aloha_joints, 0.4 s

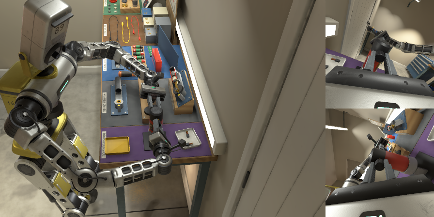R joints 58 20 -59 60 -35 76 -29, 488 26 165, -31 95 0, 46 15 -87, 25. L joints 32 61 -47 105 -22 37 -81, 456 126 166, 31 -95 0, -92 -30 24, 25. Torso joints 427. Base. Camera 646 -914 1144, -11 72 -68, 98 19 4
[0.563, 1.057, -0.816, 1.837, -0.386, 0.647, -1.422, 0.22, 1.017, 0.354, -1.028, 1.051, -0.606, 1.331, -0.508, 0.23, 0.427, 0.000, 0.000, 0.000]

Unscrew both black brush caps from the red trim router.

[0.738, 1.119, -1.060, 1.841, -0.152, 0.611, -0.731, 0.00, 0.955, 0.301, -0.869, 1.034, -0.749, 1.397, -1.335, 0.00, 0.427, 0.000, 0.000, 0.000]
